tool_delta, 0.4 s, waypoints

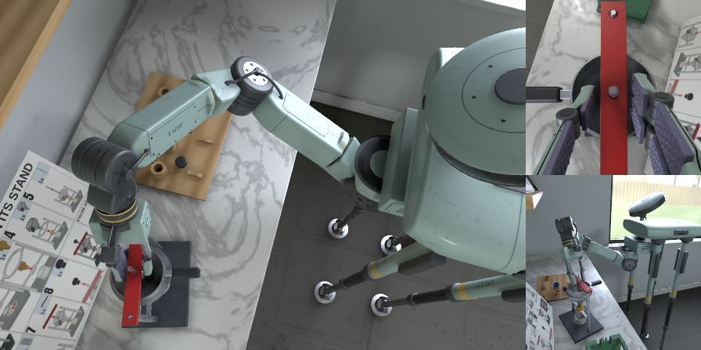R -200 793 107, 1 88 -47, -100 0 -1, 36. Base. Camera 1045, 5 94 34, 100 -5 0

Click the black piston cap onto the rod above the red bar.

R472500465501500498500 B500500500
